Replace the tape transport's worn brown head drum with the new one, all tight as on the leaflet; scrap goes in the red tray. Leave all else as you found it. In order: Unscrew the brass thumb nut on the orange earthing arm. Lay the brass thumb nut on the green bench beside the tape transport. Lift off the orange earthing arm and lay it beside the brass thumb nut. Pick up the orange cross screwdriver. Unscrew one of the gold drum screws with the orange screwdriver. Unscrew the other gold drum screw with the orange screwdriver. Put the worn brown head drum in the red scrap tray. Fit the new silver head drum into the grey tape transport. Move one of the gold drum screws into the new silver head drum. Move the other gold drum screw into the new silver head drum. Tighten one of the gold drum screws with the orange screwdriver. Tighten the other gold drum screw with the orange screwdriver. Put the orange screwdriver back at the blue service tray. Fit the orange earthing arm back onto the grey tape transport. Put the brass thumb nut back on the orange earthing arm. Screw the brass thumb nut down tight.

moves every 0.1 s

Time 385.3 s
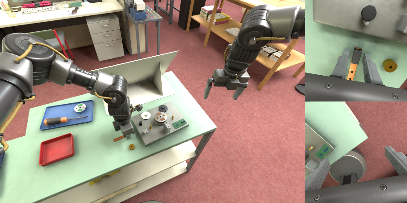C550 R568613351500600500600500496110e607520309 L468660334500600500546500411028e420552329

hold
L498492499
L495479500500501500500
L482474502500502500500
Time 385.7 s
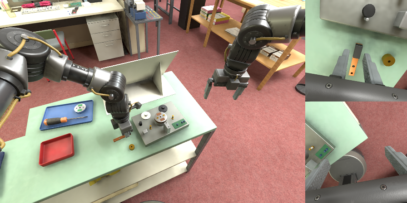C550 R568613351500600500600500496110e606520309 L466655334500600500545500411028e418549328

L463478503500504500500
L448485503500505500522e450491486
L441490504499505500500e443497481
L438492505499505500500
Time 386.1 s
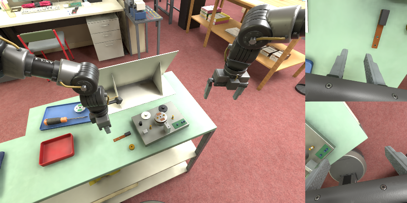C550 R568613351500600500600500496110e607520309 L443648336500600500538500408041e398544322

L439492506500505500500e446501473
L440492508500506500500
L441493511500506501500
L443493517500505501500
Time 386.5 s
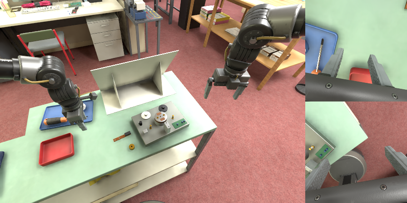C550 R568613351500600500600500496110e607520309 L416645340500600500530500405050e377543311

L445493523500505500500
L453493525500505500500e484502487
L460494525500504501500e491504493
L469496521500503501500e500501500
